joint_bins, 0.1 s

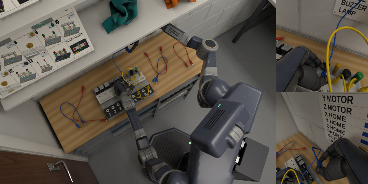R joints 66 75 -82 55 125 -62 -12, 588 -364 258, -2 72 -69, 100 3 0, 2, tips 15 35 124, 16 58 125, 7 45 63, -10 43 56, -22 42 51. L joints -30 34 -17 49 9 -24 62, 557 -231 75, 4 -75 -66, -100 -3 -2, 7, tips 16 -31 124, 15 -64 126, 7 -43 70, -10 -41 62, -22 -40 57. Torso joints 639. Base. Camera 244 213 1444, 14 -29 -95, -89 -45 1

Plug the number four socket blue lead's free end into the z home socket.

128 128 128 128 128 128 128 0 128 128 128 128 128 128 128 128 128 128 128 128 128 128 128 127 128 129 128 126 127 131 22 128 128 128 128 128 128 128 128 128 128 128 128 128 128 128 128 128 128 128
